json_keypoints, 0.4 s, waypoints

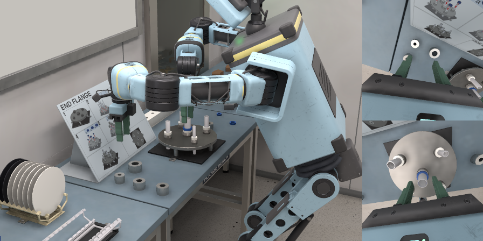R 368 -40 128, -1 0 -100, -17 -99 0, 47. L 518 258 166, 0 0 -100, -1 -100 0, 53. Base. Camera -121 1867 908, 24 -90 -37, -97 -26 -1
{"right": {"points": [369.1, -40.1, 247.5, 374.2, -6.6, 127.6, 362.8, -73.0, 127.4]}, "left": {"points": [517.9, 257.9, 285.5, 517.3, 221.9, 165.4, 517.8, 294.8, 165.7]}, "base": [0.0, 0.0, 0.000]}

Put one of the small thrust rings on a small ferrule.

{"right": {"points": [402.9, -94.0, 277.5, 408.6, -62.3, 157.9, 398.0, -122.9, 157.1]}, "left": {"points": [517.9, 258.3, 285.3, 518.2, 221.8, 165.3, 518.2, 294.7, 165.4]}, "base": [0.5, 0.4, 0.000]}
